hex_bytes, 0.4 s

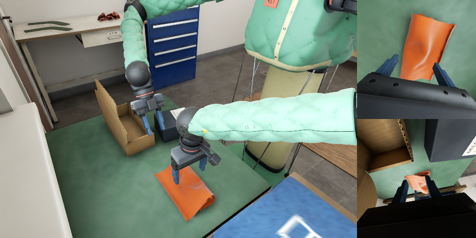R -78 514 603, 28 86 -42, 84 -1 55, 44. L 42 565 445, 0 100 0, -85 0 -52, 90. Base. Camera 1374, 1 61 79, 100 -1 0

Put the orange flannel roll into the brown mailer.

85A7F178C7F27BF7F798A7D78088608008008002DF800800800
